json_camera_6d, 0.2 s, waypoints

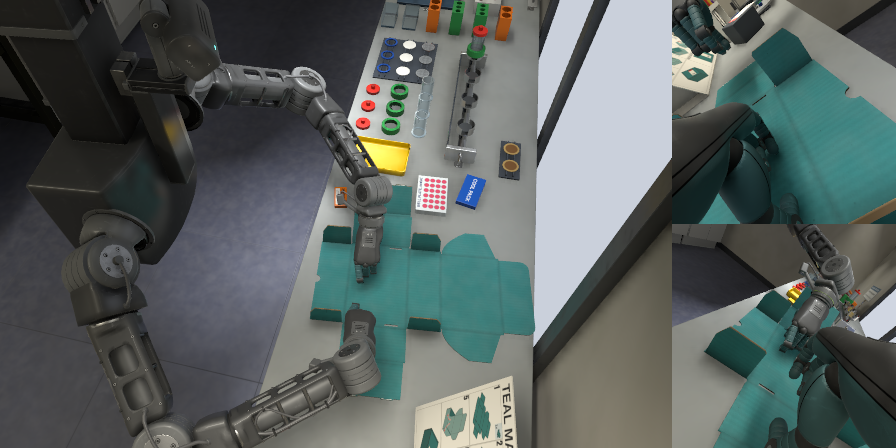R 42 252 1170, 4 44 90, 10 -90 43, 31, tips 16 15 107, 16 78 108, 6 44 74, -10 40 66. L 69 117 1365, 3 58 81, 11 -81 58, 31, tips 16 -16 107, 16 -79 107, 6 -44 74, -10 -40 66. Base. Camera 1178, -2 -58 -81
{"right": {"position": [0.042, 0.252, 1.170], "rotation": [-0.994, -0.073, 0.079, 0.100, -0.897, 0.431], "gripper": 0.031, "thumb": [0.016, 0.015, 0.107], "index": [0.016, 0.078, 0.108], "middle": [0.006, 0.044, 0.074], "ring": [-0.010, 0.040, 0.066]}, "left": {"position": [0.069, 0.117, 1.365], "rotation": [-0.993, -0.076, 0.086, 0.111, -0.810, 0.576], "gripper": 0.031, "thumb": [0.016, -0.016, 0.107], "index": [0.016, -0.079, 0.107], "middle": [0.006, -0.044, 0.074], "ring": [-0.010, -0.040, 0.066]}, "base": [0.000, 0.000, 0.000]}

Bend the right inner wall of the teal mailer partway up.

{"right": {"position": [0.061, 0.302, 1.143], "rotation": [-0.994, -0.073, 0.078, 0.100, -0.896, 0.433], "gripper": 0.031, "thumb": [0.016, 0.015, 0.107], "index": [0.016, 0.078, 0.108], "middle": [0.006, 0.044, 0.074], "ring": [-0.010, 0.040, 0.066]}, "left": {"position": [0.066, 0.124, 1.375], "rotation": [-0.994, -0.080, 0.079, 0.112, -0.809, 0.578], "gripper": 0.032, "thumb": [0.015, -0.015, 0.108], "index": [0.015, -0.080, 0.109], "middle": [0.006, -0.044, 0.074], "ring": [-0.009, -0.040, 0.065]}, "base": [0.000, 0.000, 0.000]}
